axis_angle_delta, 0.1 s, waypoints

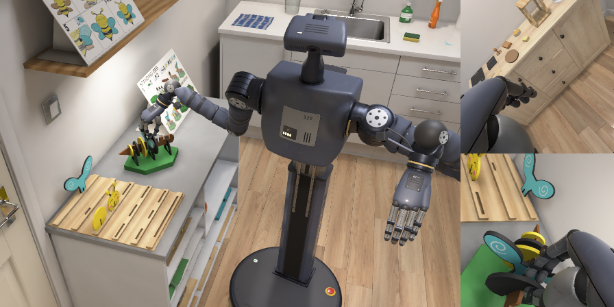R 35 -671 142, 4 -3 -100, 82 -57 5, 9, tips 15 33 125, 24 57 126, 6 58 125, -10 42 56, -22 42 51. L 422 358 457, 0 0 -100, -100 0 0, 96, tips 15 12 123, 21 -106 124, 4 -106 125, -13 -107 122, -28 -104 102. Base. Camera 1286 347 1223, -71 -36 -60, -46 89 2

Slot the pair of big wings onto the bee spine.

right position: 0.0 0.0 0.1; gripper: 1.3; thumb: 0.0 0.0 0.0; index: 0.0 0.4 0.0; middle: 0.0 0.2 0.0; ring: 0.1 -0.2 0.4; little: 0.1 -0.3 0.4
left position: 0.0 0.0 0.0
base: 0.0 0.0 0.0
